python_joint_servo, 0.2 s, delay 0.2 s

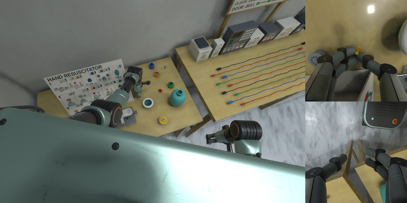R joints -27 15 128 13 -100 -90, 270 -276 884, 0 0 -100, -16 99 0, 35, tips 0 -27 146, 12 25 146, -12 25 146. L joints 26 -5 45 -4 -71 23, 526 192 743, 0 0 -100, -94 -33 0, 0, tips 0 10 146, 12 -8 147, -12 -5 147. Torso joints 834. Base. Camera 112 11 1573, 41 8 -91, 20 -98 0
right.servo_j([-0.473, 0.259, 2.235, 0.235, -1.743, -1.570])
right.gripper.move(0.035)
right.move_thumb(0.000, -0.027, 0.146)
right.move_index(0.012, 0.025, 0.146)
right.move_middle(-0.012, 0.025, 0.146)
left.servo_j([0.452, -0.080, 0.786, -0.075, -1.240, 0.398])
left.gripper.move(0.000)
left.move_thumb(0.000, 0.010, 0.146)
left.move_index(0.012, -0.008, 0.147)
left.move_middle(-0.012, -0.005, 0.147)
torso.move(0.834)
base.move(0.000, 0.000, 0.000)

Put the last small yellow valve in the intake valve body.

right.move_thumb(0.000, -0.026, 0.146)
right.move_index(0.012, 0.026, 0.146)
right.move_middle(-0.012, 0.026, 0.146)
left.servo_j([0.369, -0.089, 1.092, -0.083, -1.464, 0.379])
left.move_thumb(0.000, 0.002, 0.141)
left.move_index(0.012, -0.001, 0.144)
left.move_middle(-0.012, 0.000, 0.144)
